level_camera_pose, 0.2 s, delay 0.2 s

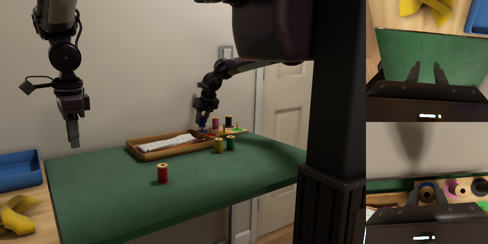R 78 318 1309, -21 90 37, 87 0 49, 32. L -282 211 691, -5 100 9, -49 -10 87, 32. Base. Camera 1164, -1 24 97, 100 2 0
R520580577479590537587500549032 L429553423495600509451490587032 B500500500

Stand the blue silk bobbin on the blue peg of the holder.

R519582577479590537587500549028
